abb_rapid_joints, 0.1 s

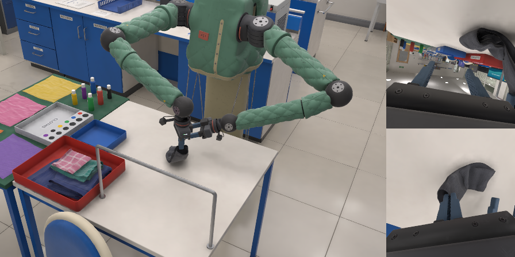R joints 93 7 -107 86 95 -76 -58, 753 179 142, -3 -4 -100, -70 -71 5, 3. L joints 69 65 -105 127 -125 1 -174, 593 124 104, 34 -87 -36, 93 37 -1, 69. Torso joints 729. Base. Camera 2056 918 1242, -74 -39 -56, -49 87 4
T_ROB_R: MoveAbsJ [93.0,7.5,-107.0,86.2,95.1,-76.0,-57.8], vmax, fine, tool0;
T_ROB_R: g_MoveTo 3.3;
T_ROB_L: MoveAbsJ [69.0,65.0,-104.5,126.8,-124.8,0.6,-174.0], vmax, fine, tool0;
T_ROB_L: g_MoveTo 69.4;
Set_torso [728.5];
Set_base [0.0,0.0,0.0];

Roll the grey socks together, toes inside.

T_ROB_R: MoveAbsJ [93.4,8.1,-106.8,87.1,94.8,-75.7,-56.9], vmax, fine, tool0;
T_ROB_R: g_MoveTo 0.0;
T_ROB_L: MoveAbsJ [68.9,65.0,-104.5,126.8,-124.8,0.6,-174.0], vmax, fine, tool0;
